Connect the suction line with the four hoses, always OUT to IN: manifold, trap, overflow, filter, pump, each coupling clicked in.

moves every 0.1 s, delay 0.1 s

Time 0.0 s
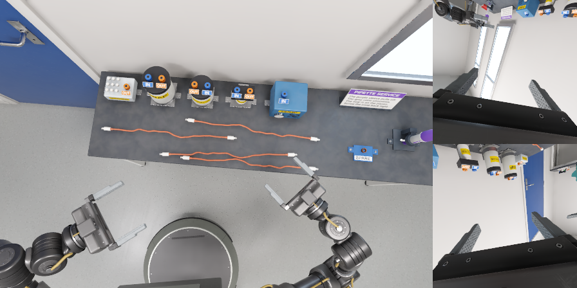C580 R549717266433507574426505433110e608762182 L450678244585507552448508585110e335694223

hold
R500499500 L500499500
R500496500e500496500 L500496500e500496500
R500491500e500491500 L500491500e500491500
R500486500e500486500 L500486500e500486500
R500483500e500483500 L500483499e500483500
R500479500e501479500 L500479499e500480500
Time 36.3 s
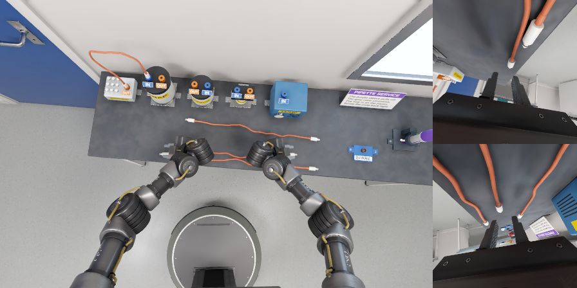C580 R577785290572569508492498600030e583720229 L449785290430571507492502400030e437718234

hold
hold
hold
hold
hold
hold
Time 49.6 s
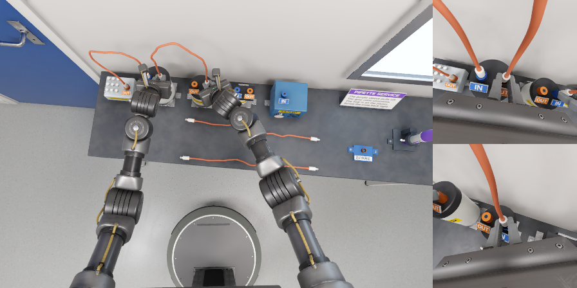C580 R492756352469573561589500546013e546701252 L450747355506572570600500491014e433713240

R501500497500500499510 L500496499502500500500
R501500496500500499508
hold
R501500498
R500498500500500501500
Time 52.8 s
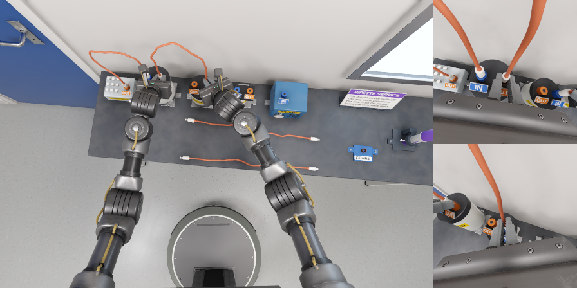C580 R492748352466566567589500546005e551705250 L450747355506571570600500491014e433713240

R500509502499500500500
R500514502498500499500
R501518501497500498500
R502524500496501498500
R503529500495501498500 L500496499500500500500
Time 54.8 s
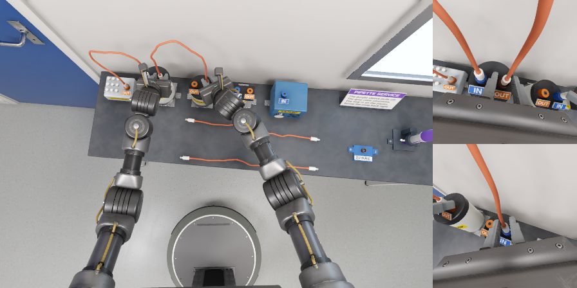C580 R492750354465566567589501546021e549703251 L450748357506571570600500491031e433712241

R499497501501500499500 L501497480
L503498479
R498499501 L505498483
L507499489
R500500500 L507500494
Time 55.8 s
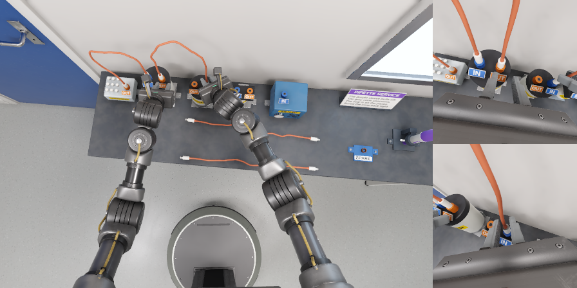C580 R491749354465565567589500546021e548703251 L453747347506571570600500491031e433719233

hold
R501500500
R501501501 L501499500
hold
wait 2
R500498499494500498500
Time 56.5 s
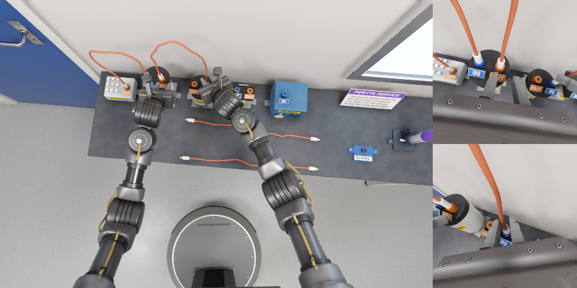C580 R491749355465565567589500546021e548702251 L453747347506571570600500491031e433719233

R500497498490500496500
R499495499492500497500
hold
R500498500
hold
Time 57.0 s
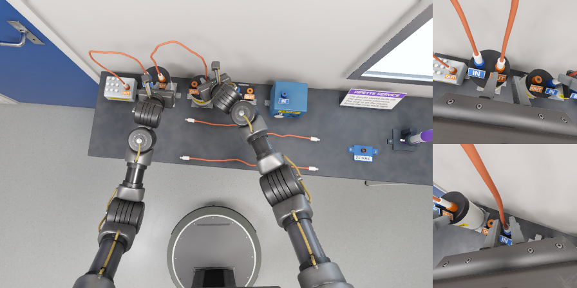C580 R491748354468573561589501546021e546698254 L453747347506571570600500491031e433719233

hold
hold
R500500500500500500479
hold
hold
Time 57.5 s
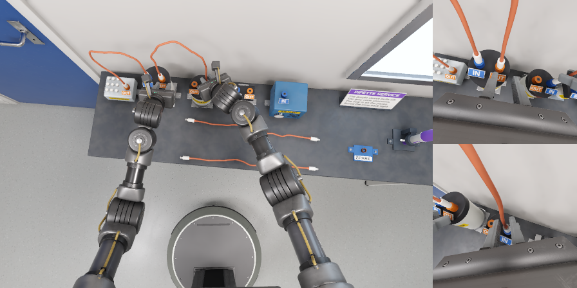C580 R491748354468573561589501546011e546697254 L453747347506571570600500491031e433719233

hold
hold
R502500499502500500500 L501500500
R502500498505500501500
R502500497506500502500
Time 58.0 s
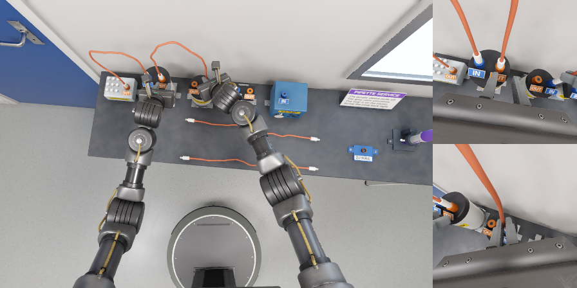C580 R491748354467571563589500546006e547700253 L453747347506571570600500491031e433719233

R502501497506500502500
R502504498
R502508498500500500500
R502513498498500499500
R503517498497500498500
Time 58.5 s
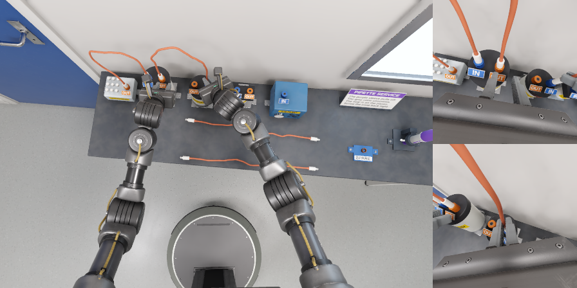C580 R492747353465566567589500546006e549703251 L453746347506571571600500491031e433718233

R503522498496500498500
R504527498494500497500
R503530498 L499503503
R504532497
hold
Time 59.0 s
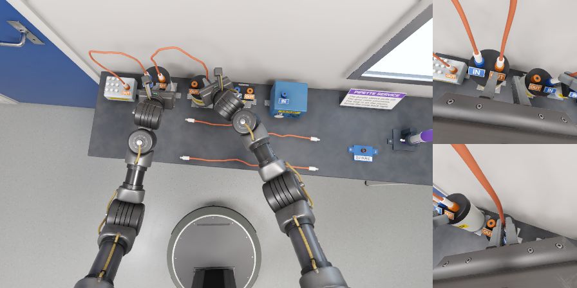C580 R492749353465566567589500546006e548702251 L453746346506570571600500491031e433719233

hold
R504528498
hold
hold
R503521499495500498500
R502515499496500498500
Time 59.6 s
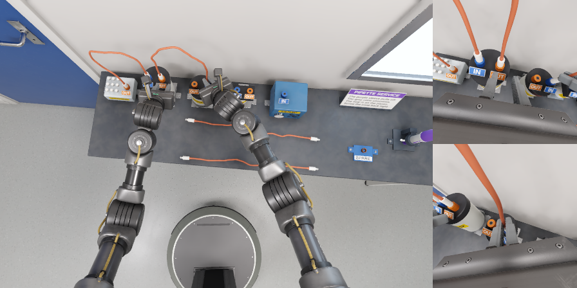C580 R492749353465565567589500546006e549703251 L453746346506570571600500491031e433719233

R501509499498500499500
R501503500499500499500 L501501502
R501500500500500499500
R501497500
R500497500501500500500
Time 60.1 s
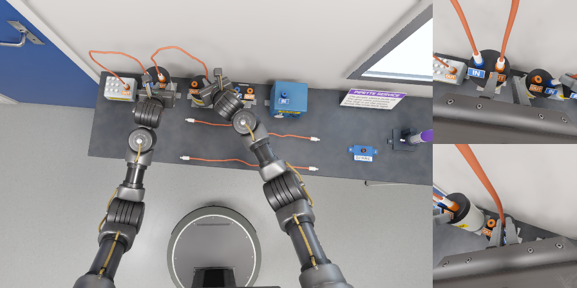C580 R492749353465566567589500546006e550704250 L453747347506571570600500491031e433719233

hold
hold
hold
R501497500500501500524
hold
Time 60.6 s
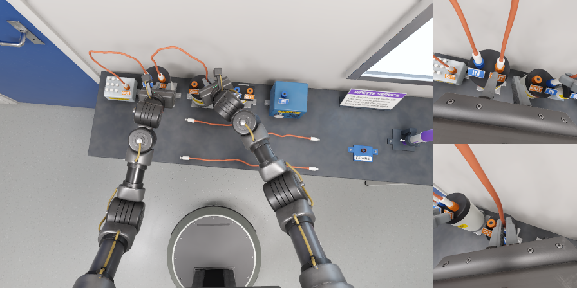C580 R492749353466566567589500546006e550704250 L453747347506571570600500491031e433719233

R500497500501500500500
hold
R501501497
R507499487 L499501500500500501500
R516498474501499498500 L500500497500501503500
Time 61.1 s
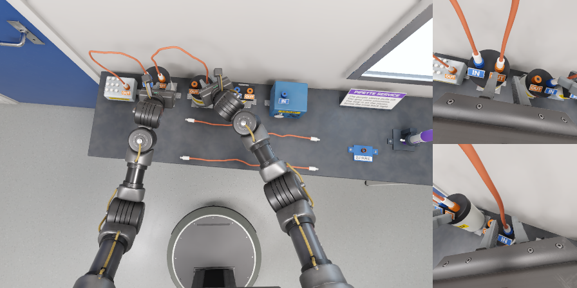C580 R492747352466565567589499546030e552706248 L453747347506571570600500491031e433719233

R531506468505496489500 L504498488501506512500
R542516467510492480500 L509497478502513521500
R549522468512490473500e557514481 L510500474502517527500
R549522469511489471500 L510504476501517529500
R550520472509490469500 L509508478499517529500
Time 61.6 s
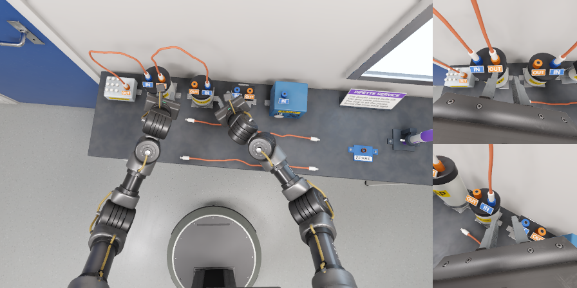C580 R515755334481564574572458555030e576716237 L457747337494569572586540469031e421720231

R551521472506491468500 L509511479497517529500
R552517473504492468500 L509514480496517528500
R552516473502493468500 L508517481495517528500
R552515473499494467500 L507519480493516528500
R552515473496495467500 L507521480492516528500
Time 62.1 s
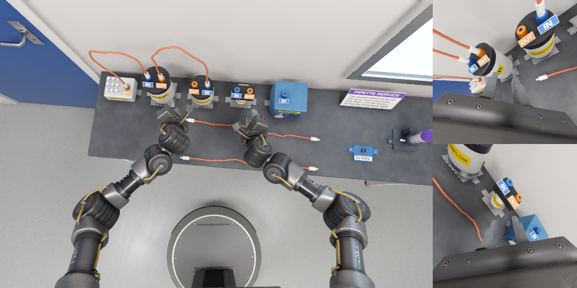C580 R539763321506565576534427559030e598710235 L461754327482568571549569446031e413713238

R552514472493497467500 L508523480490516528500
R552514471490499468500 L508524479488515528500
R550514471487500470500 L508525477486514527500
R551514469484502471500 L508526475485513527500
R550515466480504474500 L507528472483512526500
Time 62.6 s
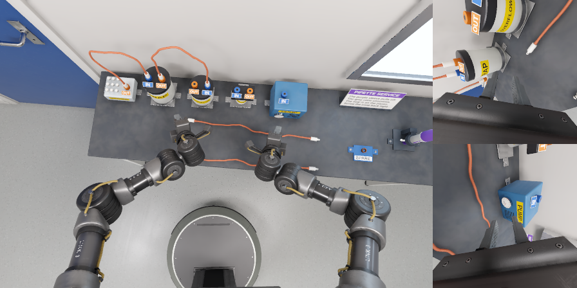C580 R568771303543566561489436576030e606704235 L465768315463569562492564424031e419710242

R549516465477506476500 L507528469481511525500
R547518463474508480500 L507528465478510523500
R545519461473509484500 L507527463476510522500
R542520460473511489500 L506526460475508519500
R537519461475513493500 L507523461477506516500
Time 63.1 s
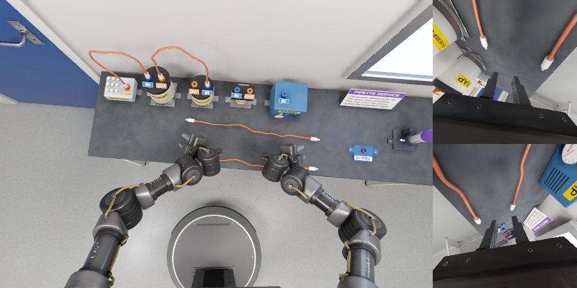C580 R591781284568570521490481598030e605716220 L468782296444572541460521411031e434716237

R528516466479512497500 L506518465480504511500
R520513474484510499500 L505513473484503507500
R510507486492506500500 L502507484491502504500
R502502495
R499500500500500500500 L498501499
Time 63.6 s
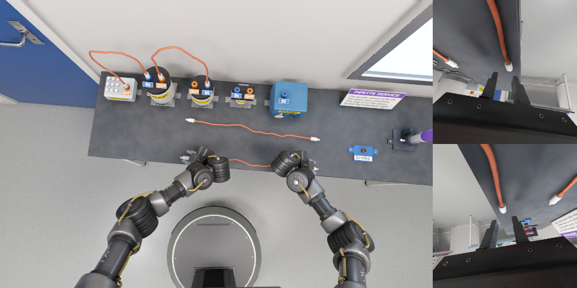C580 R599785274570571499502500600030e601722213 L470787287439573531455500411031e442719232

L499501500500499500500
hold
hold
hold
hold
L499499501
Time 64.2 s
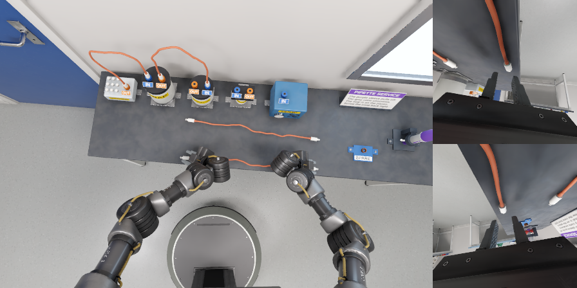C580 R598785275570571499501500600030e601722214 L470787287438573530456499410031e442719232

R499500500 L498499501
hold
hold
hold
R500502500 L500502499500501500500
R501505500500500501500 L501504498501503501500
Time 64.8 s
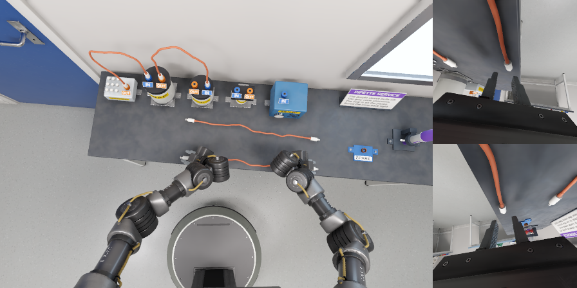C580 R598786275571571499501500600030e600722214 L469787287439573530455500411031e442719232

R501509500 L500507498501504501500
R501511500499500501500 L500508499501504501500
R500512500499500501500 L499510500501503501500
R501512500500500501500 L500511500501502501500
R501511500 L500511500
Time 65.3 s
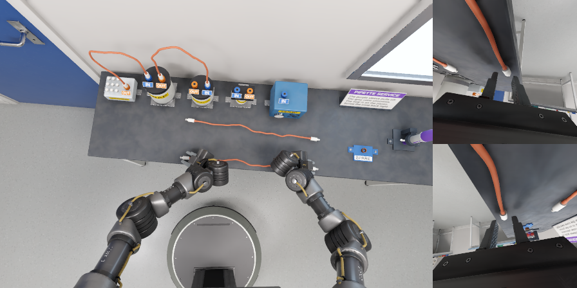C580 R599791275569572499501501600030e599723214 L469792286439571535450500413031e442719232

R501509500 L500509500
R500506500
R500502500 L499502500
hold
hold
